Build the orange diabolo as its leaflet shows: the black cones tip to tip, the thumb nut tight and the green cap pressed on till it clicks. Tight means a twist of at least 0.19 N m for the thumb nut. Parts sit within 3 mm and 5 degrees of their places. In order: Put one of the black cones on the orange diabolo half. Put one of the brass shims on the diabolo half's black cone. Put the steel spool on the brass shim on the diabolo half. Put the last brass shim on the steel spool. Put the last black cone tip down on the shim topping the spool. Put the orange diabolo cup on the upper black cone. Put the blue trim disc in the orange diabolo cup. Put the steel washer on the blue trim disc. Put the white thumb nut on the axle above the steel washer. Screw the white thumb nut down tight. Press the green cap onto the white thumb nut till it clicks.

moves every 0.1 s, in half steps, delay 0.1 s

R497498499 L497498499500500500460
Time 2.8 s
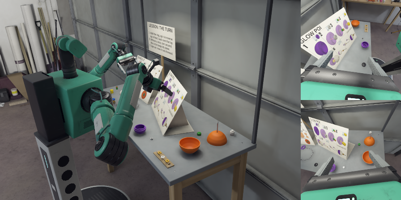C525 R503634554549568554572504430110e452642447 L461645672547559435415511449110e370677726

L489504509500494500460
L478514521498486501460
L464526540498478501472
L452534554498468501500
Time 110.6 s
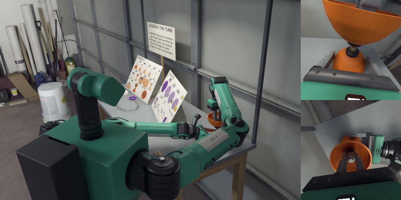C525 R576688567500600501404500471024e569648474 L579712566592534520521500402098e435683552

hold
hold
R497498499500500500500
hold
hold
hold
R497498499500500500500
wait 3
R497498499500500500510
hold
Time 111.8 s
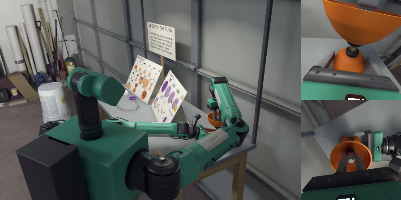C525 R576688567500600501403500476024e569648474 L579712566592534520521500402098e435683552

hold
hold
R496498498500488500500
R496498498500448500500
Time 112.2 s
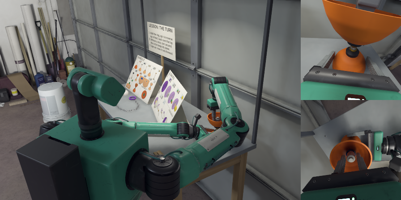C525 R576688567500600501403500476034e569648474 L579712566592534520521500402098e435683552

R497500499500410500500
R497500499500392500500
R496498498500390500500
R498498497500388500500
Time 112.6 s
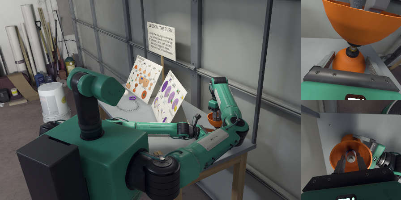C525 R576688567500600500430500429034e569648474 L579712566592534520521500402098e435683552

R499498498500388500500
R497498499501386502500
R497496499499388503500
R499498498500386500500
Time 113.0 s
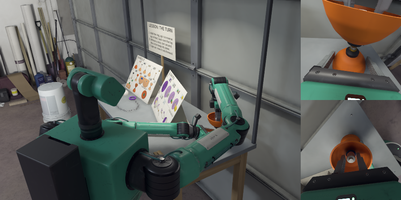C525 R576688567500600500504500400034e569646474 L579712566592534520521500402098e435683552

R497498499500390500500
R496498498500390500500
R496496498500388500500
R498498497501388502500
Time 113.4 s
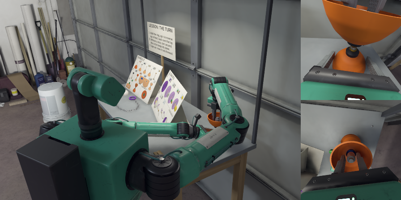C525 R576688567500600500575500434034e569645474 L579712566592534520521500402098e435683552

R497498499501386502500
R497498499500386500500
R497498499500388500500
R497498499500388500500
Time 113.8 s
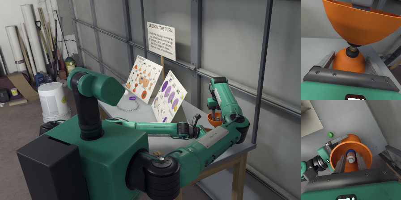C525 R576688567500600500599500511034e570644474 L579712566592534520521500402098e435683552

R499498498500388500500
R498496497498388501500
R496496498499388503500
R497496499501390502500
